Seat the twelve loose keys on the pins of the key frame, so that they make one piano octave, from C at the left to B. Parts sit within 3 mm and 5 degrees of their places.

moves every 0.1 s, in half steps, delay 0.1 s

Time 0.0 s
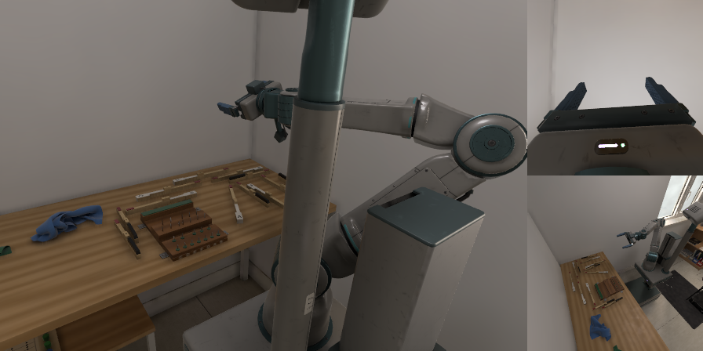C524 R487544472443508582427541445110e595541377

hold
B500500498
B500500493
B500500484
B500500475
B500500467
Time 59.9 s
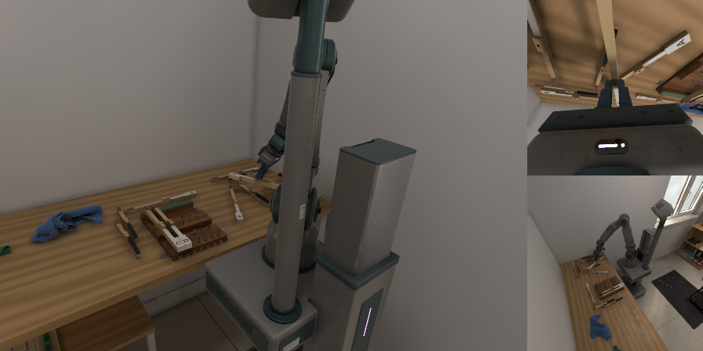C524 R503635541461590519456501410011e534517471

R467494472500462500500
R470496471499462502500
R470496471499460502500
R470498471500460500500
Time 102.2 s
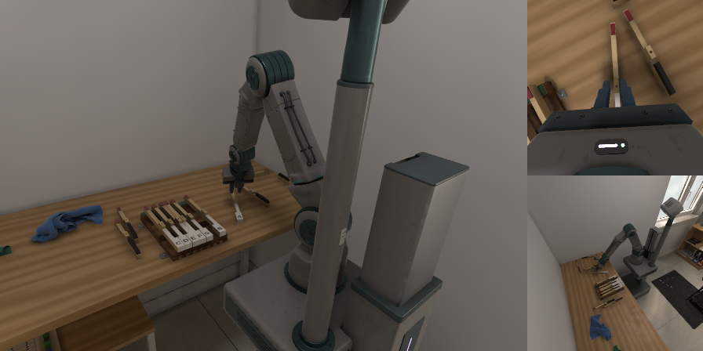C524 R482647534488587549597500524019e507526455

R503548497
R503536499
R501526498
R498520499
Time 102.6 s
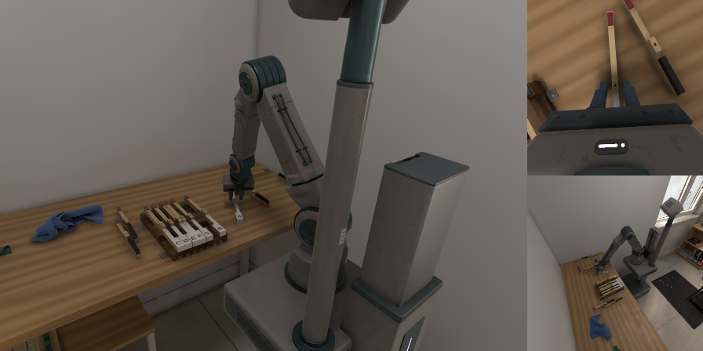C524 R483655534489587549597500523029e502530459

R498512499
hold
hold
hold
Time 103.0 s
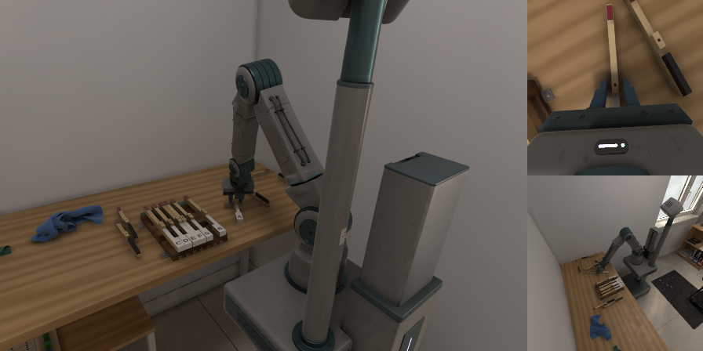C524 R483658534489587549597500523029e500532460

R502500501500500500472
hold
hold
hold
R500486500
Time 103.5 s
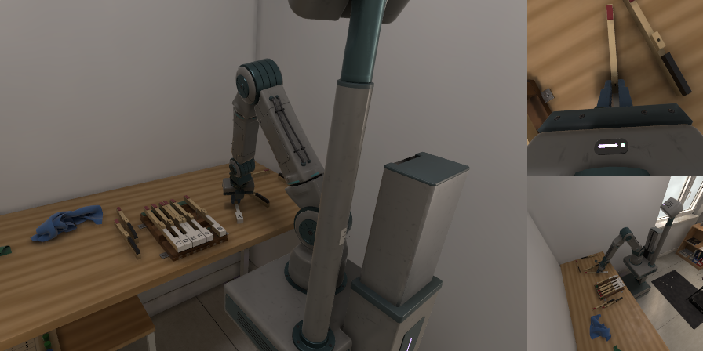C524 R483658534489587549597500523012e500532460

R500460500
R496434494
R489414483502496501500
R474416464502488501500
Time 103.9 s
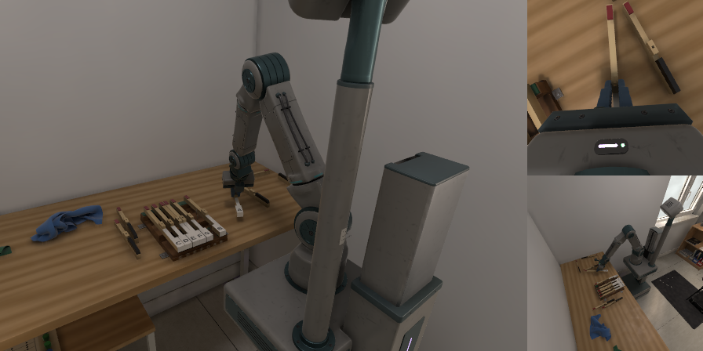C524 R482648533488587549597500523012e504528456

R458432439500478500500
R443454421501474498500
R436474410501470498500
R431488404500470500500
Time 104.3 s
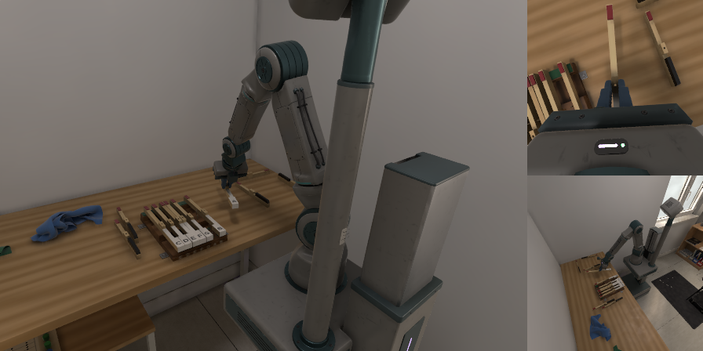C524 R473635520481586547592499538012e512520442

R432500403500470500500
R433506405500472500500
R441512414500476500500
R455520434498482499500
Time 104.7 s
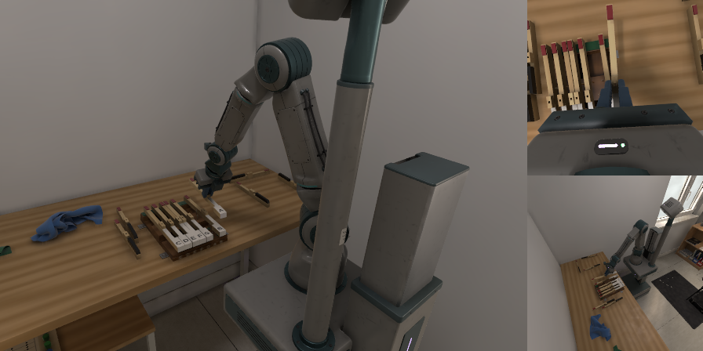C524 R459635500472586542583499556012e513518432

R472526459
R486524480499496502500
R494514492
hold
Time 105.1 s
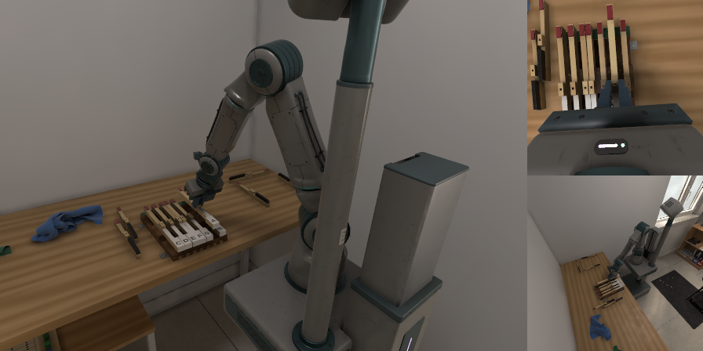C524 R454640492469586540579500562012e508520429

hold
hold
hold
R502508501498500499500
R502518501
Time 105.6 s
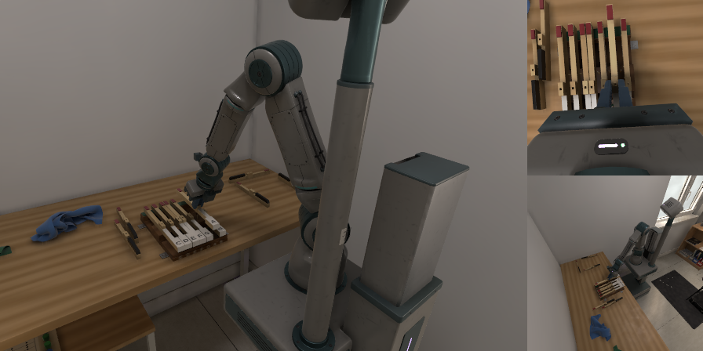C524 R454640492469586540579500562012e508520429

R501522503
R500518500
R500518500
R500516500
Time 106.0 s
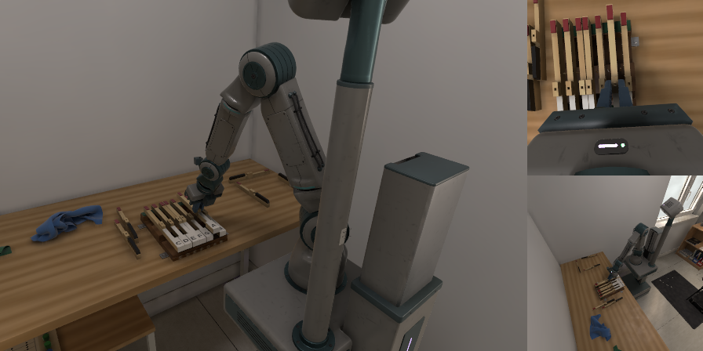C524 R454645492469587539579500562012e505521431

R500516500
R502516501
R500514500
R500512500
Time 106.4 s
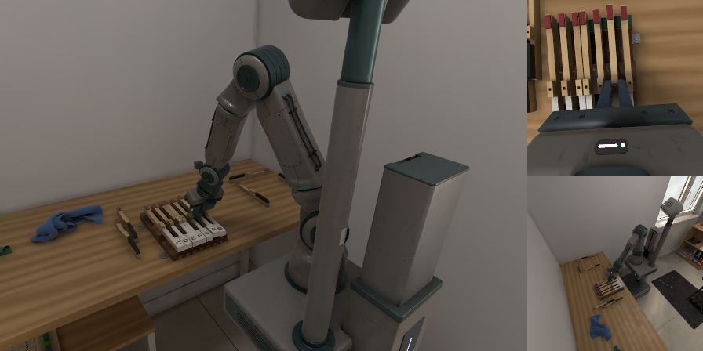C524 R454648492469587539579500562012e502523432

hold
hold
hold
R500500500500500500510
R500500500500500500507
